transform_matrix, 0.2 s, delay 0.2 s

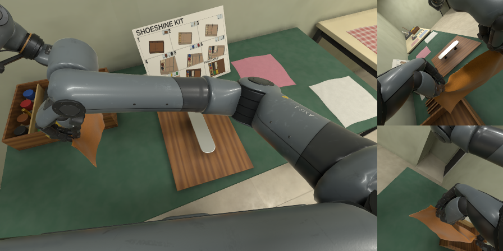R 371 269 251, 0 -2 -100, -6 100 -2, 0, tips 17 44 121, 24 57 124, 6 54 123, -14 43 57. L 543 281 248, 0 1 -100, -7 100 1, 0, tips 18 -43 122, 24 -57 125, 6 -54 124, -14 -43 57. Base. Head -6 58. Camera 119 -6 660, 52 -5 -85, -10 -100 0
right matrix: -0.998 -0.059 -0.001 0.371 -0.059 0.998 -0.018 0.269 0.002 -0.018 -1.000 0.251; gripper: 0.000; thumb: 0.017 0.044 0.121; index: 0.024 0.057 0.124; middle: 0.006 0.054 0.123; ring: -0.014 0.043 0.057
left matrix: -0.998 -0.067 0.003 0.543 -0.067 0.998 0.006 0.281 -0.004 0.006 -1.000 0.248; gripper: 0.000; thumb: 0.018 -0.043 0.122; index: 0.024 -0.057 0.125; middle: 0.006 -0.054 0.124; ring: -0.014 -0.043 0.057
base: 0.000 0.000 0.000
head: -0.099 1.018

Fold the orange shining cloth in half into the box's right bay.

right matrix: -0.998 -0.059 -0.001 0.371 -0.059 0.998 -0.017 0.268 0.002 -0.017 -1.000 0.251; thumb: 0.020 0.062 0.113; index: 0.023 0.045 0.119; middle: 0.006 0.046 0.119; ring: -0.013 0.043 0.056
left matrix: -0.998 -0.067 0.003 0.543 -0.067 0.998 0.007 0.280 -0.004 0.007 -1.000 0.248; thumb: 0.020 -0.063 0.113; index: 0.023 -0.043 0.119; middle: 0.006 -0.044 0.119; ring: -0.013 -0.043 0.057
base: 0.000 0.000 0.150
head: -0.096 1.018
